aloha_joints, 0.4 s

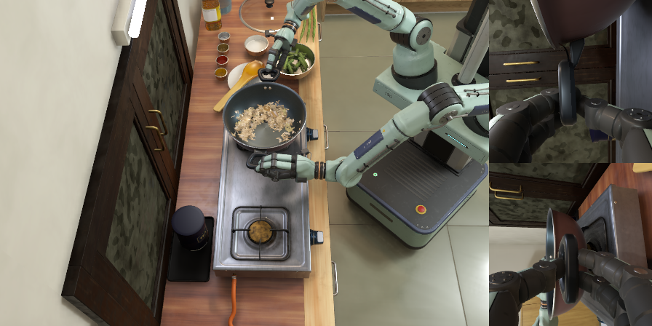R joints 11 40 -70 121 54 129 -23, 495 -526 965, 90 35 -24, -23 -9 -97, 8, tips 0 -15 176, 15 15 178, -15 15 177. L joints -29 70 -15 78 -18 -61 34, 822 -232 963, 66 -75 -1, -1 1 -100, 0, tips 0 15 176, 15 3 172, -15 -9 178. Torso joints 449. Camera 1370 408 2325, -32 -43 -84, -73 68 -6
[-0.498, 1.224, -0.269, 1.367, -0.306, -1.072, 0.594, 0.00, 0.000, 0.015, 0.176, 0.015, 0.003, 0.172, -0.015, -0.009, 0.178, 0.195, 0.690, -1.224, 2.120, 0.942, 2.250, -0.403, 0.05, 0.000, -0.015, 0.176, 0.015, 0.015, 0.178, -0.015, 0.015, 0.177, 0.449]

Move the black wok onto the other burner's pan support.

[-0.512, 1.181, -0.272, 1.381, -0.329, -1.041, 0.603, 0.00, 0.000, -0.008, 0.164, 0.015, 0.008, 0.169, -0.015, 0.009, 0.169, 0.140, 0.647, -1.282, 2.121, 0.929, 2.235, -0.349, 0.00, 0.000, 0.007, 0.164, 0.015, -0.004, 0.170, -0.015, -0.005, 0.169, 0.450]
